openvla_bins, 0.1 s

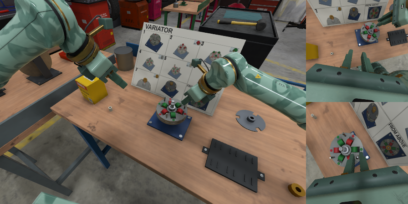R 135 -6 535, -31 38 87, 75 -46 47, 15. L -102 -65 413, 40 38 83, 60 58 -55, 27. Base. Camera 519, 0 -70 -72

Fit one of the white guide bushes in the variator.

128 130 131 128 128 128 23 128 128 128 128 128 128 62 128 128 128
